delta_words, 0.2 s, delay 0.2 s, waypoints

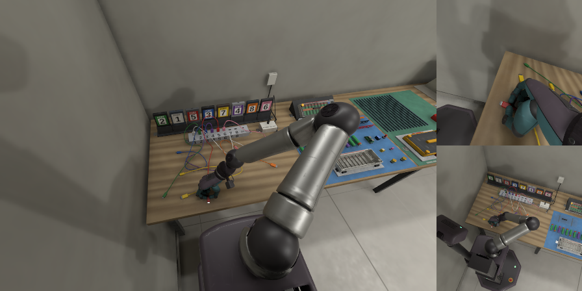R -44 762 288, 1 94 -34, -100 0 -3, 0, tips 18 37 103, 18 60 108, 7 43 74, -9 40 66, -22 39 59. Base. Camera 762, 0 79 61, 100 0 0

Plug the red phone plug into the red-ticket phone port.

R down 5 near 1 tipaway 0 open 8t497492507i500500500m500500500r500500500l500499500 B499500500
